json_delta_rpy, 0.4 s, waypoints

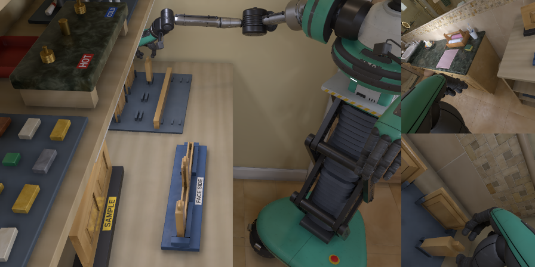R 287 -817 1008, -26 -23 -94, 65 -76 1, 31, tips 15 24 124, 24 71 125, 6 69 125, -10 40 66, -22 39 60. L 480 183 1291, 0 0 -100, -100 0 0, 96, tips 15 12 123, 21 -106 124, 4 -106 125, -13 -107 122, -28 -104 102. Base. Camera 1088 294 1836, -51 -51 -69, -70 71 0

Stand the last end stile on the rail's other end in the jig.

{"right": {"position": {"x": -0.8, "y": -0.3, "z": -42.6}, "rotation": {"roll": 0.0, "pitch": 0.0, "yaw": 0.1}, "grip": 0.29, "thumb": {"thumb_x": 0.5, "thumb_y": 3.8, "thumb_z": -0.5}, "index": {"index_x": -0.5, "index_y": -0.9, "index_z": 0.0}, "middle": {"middle_x": 0.0, "middle_y": -3.2, "middle_z": -0.6}, "ring": {"ring_x": -0.1, "ring_y": 0.0, "ring_z": 0.1}, "little": {"little_x": 0.6, "little_y": 0.0, "little_z": -0.6}}, "left": {"position": {"x": 0.1, "y": 0.2, "z": -0.1}}, "base": {"forward": 0.0, "left": 0.1, "turn_left": 0.0}}
